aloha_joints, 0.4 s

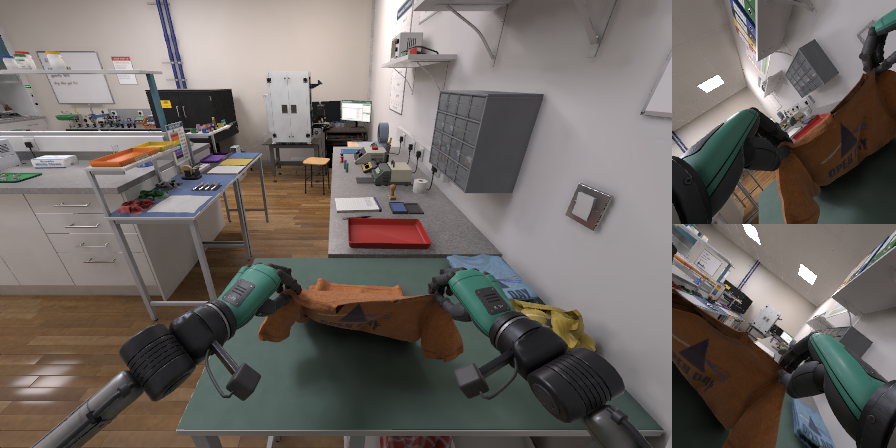R joints -9 32 -2 136 14 -38 19, 482 -187 1100, 68 17 -71, 69 18 70, 0, tips 15 47 121, 21 58 126, 4 55 124, -12 51 122, -28 53 109. L joints 9 44 -25 131 15 -33 31, 481 83 1105, 61 -35 -71, -62 35 -70, 0, tips 15 -49 121, 21 -59 127, 4 -54 125, -13 -48 122, -27 -50 109. Torso joints 363. Base. Head 0 26. Camera 104 0 1450, 89 0 -46, 0 -100 0
[0.165, 0.775, -0.429, 2.295, 0.259, -0.577, 0.534, 0.00, 0.015, -0.049, 0.121, 0.021, -0.059, 0.127, 0.004, -0.054, 0.125, -0.013, -0.048, 0.122, -0.027, -0.050, 0.109, -0.151, 0.557, -0.041, 2.367, 0.244, -0.659, 0.324, 0.00, 0.015, 0.047, 0.121, 0.021, 0.058, 0.126, 0.004, 0.055, 0.124, -0.012, 0.051, 0.122, -0.028, 0.053, 0.109, 0.363, 0.000, 0.000, 0.000, 0.000, 0.456]

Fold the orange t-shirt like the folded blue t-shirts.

[0.032, 0.720, -0.421, 2.310, 0.132, -0.533, 0.535, 0.00, 0.019, -0.068, 0.110, 0.020, -0.035, 0.118, 0.005, -0.046, 0.121, -0.013, -0.048, 0.122, -0.027, -0.051, 0.109, -0.287, 0.533, -0.010, 2.376, 0.204, -0.562, 0.312, 0.00, 0.019, 0.065, 0.111, 0.020, 0.040, 0.118, 0.004, 0.048, 0.121, -0.012, 0.051, 0.122, -0.028, 0.053, 0.109, 0.363, 0.000, 0.000, 0.000, -0.001, 0.458]
